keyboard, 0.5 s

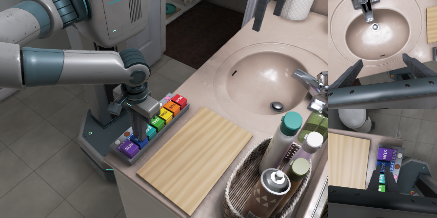R -76 660 496, -1 100 0, -78 -1 63, 14. L 355 484 857, 0 100 0, -70 0 -71, 128. Camera 726, 0 74 67, 100 0 0

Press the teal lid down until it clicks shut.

R> d19 f10 w27 L> a1
